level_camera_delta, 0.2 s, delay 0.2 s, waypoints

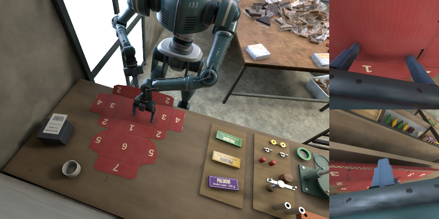R -123 831 739, 20 84 -50, 94 -2 35, 0. L -70 861 529, -12 95 -29, 92 0 -39, 100. Base. Camera 878, 5 83 56, 100 -6 0

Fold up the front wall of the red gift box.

R487473460498499500500 L504511504501500497501 B501500500
